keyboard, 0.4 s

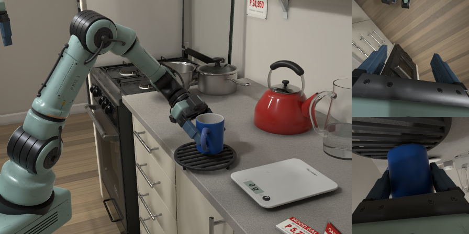R 86 469 1037, 59 57 -56, 69 0 72, 80. L -584 233 1281, 0 100 0, -92 0 39, 94. Camera 545, -1 37 93, 100 3 0

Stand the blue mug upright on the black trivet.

R> f7 x10
